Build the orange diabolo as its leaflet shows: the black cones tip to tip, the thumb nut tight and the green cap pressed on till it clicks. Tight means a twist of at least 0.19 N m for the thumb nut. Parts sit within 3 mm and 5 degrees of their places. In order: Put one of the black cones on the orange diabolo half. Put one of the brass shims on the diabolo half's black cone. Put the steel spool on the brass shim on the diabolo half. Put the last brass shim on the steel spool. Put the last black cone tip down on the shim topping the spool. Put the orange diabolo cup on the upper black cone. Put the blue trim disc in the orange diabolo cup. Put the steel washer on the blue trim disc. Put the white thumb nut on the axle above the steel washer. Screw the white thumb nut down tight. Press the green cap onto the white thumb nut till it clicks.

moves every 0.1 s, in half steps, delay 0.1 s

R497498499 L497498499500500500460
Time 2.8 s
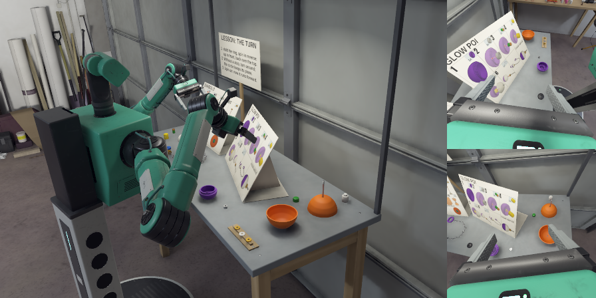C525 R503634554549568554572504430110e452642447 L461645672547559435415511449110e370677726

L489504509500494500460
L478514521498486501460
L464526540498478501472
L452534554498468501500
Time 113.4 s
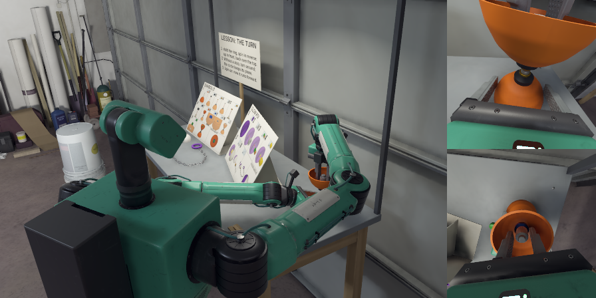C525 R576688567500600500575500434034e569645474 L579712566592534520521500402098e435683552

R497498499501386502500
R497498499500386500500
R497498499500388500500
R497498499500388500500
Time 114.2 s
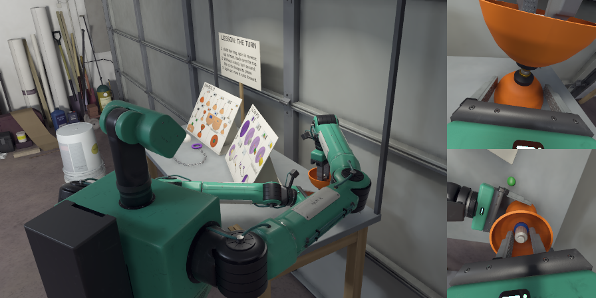C525 R576688567501600500560500580034e570643474 L579712566592534520521500402098e435683552

R499498498500388500500
R499498498500386500500
R497498499500388500500
R497498499500390500500
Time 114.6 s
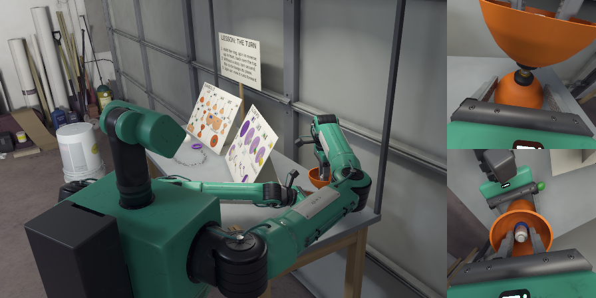C525 R576688567500600500483500598034e570642474 L579712566592534520521500402098e435683552

R496498498498388501500
R496498498498388501500
R497498499500398500500
R497498499500436500500
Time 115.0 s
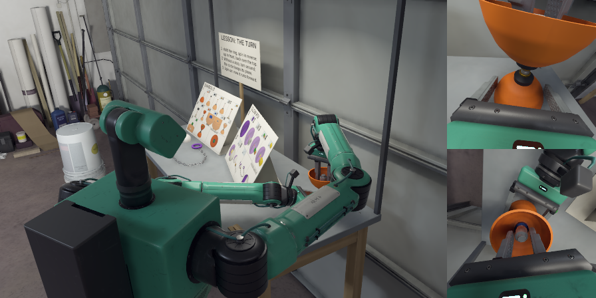C525 R576688567500600500417500556034e570642474 L579712566592534520521500402098e435683552

hold
R496498498500496500500
hold
hold
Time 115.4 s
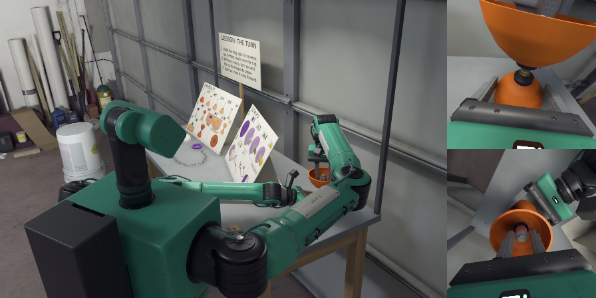C525 R576688567500600500405500530034e570642474 L579712566592534520521500402098e435683552

R499498498500502500480
R499498498500508500500
R498498497500546500500
R498498497500586500500
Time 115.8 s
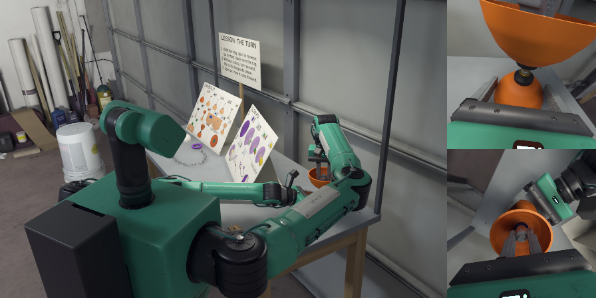C525 R576688567500600500405500532024e570642473 L579712566592534520521500402098e435683552

R498498497500608500500
R498498497499612498500
R498498497499614498500e494510509
R498498497501614497500
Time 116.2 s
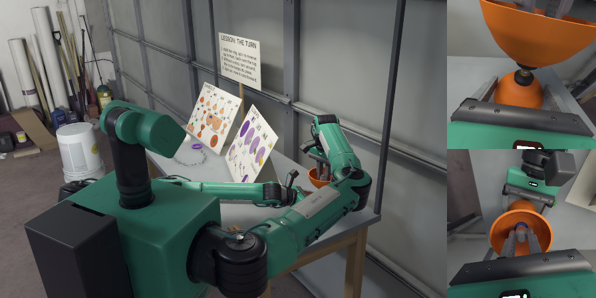C525 R576688567500600500448500585024e570642474 L579712566592534520521500402098e435683552

R498498497499612498500
R496498498499610498500
R496498498499610498500
R499498498499612498500
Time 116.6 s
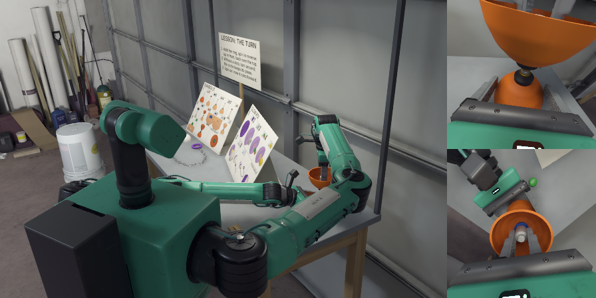C525 R576688567500600500527500596024e570643473 L579712566592534520521500402098e435683552

R499498498499614498500
R496498498499612498500
R496498498499612498500
R499498498499612498500
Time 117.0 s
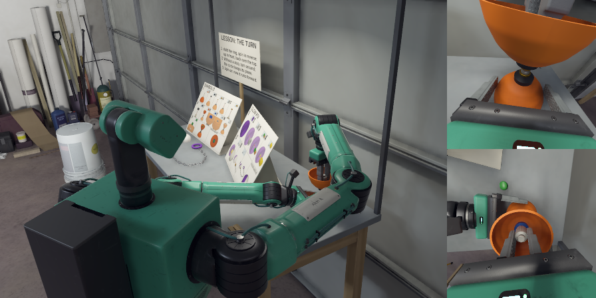C525 R576688567499600500589500546024e570644474 L579712566592534520521500402098e435683552

R499498498499612498500
R499498498499614498500
R498498497499612498500
R498498497497614499500
